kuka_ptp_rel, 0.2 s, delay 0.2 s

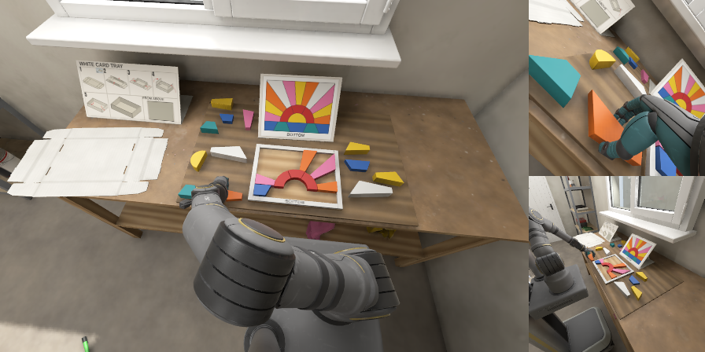R joints -102 40 -41 117 -29 20 98, 314 338 25, 0 0 -100, 100 0 0, 36, tips 13 14 104, 18 63 105, 4 62 105. Torso joints 475. Base. Camera 6 167 691, 51 5 -86, 10 -100 0

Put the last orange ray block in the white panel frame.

PTP_REL {A1 -0.52, A2 -2.72, A3 -0.62, A4 0.49, A5 -0.43, A6 1.79, A7 -1.13}
GRIP(20.0)
SET_index({index_x -0.8, index_y -1.4, index_z -0.1})
SET_middle({middle_x -0.3, middle_y -2.0, middle_z 0.1})
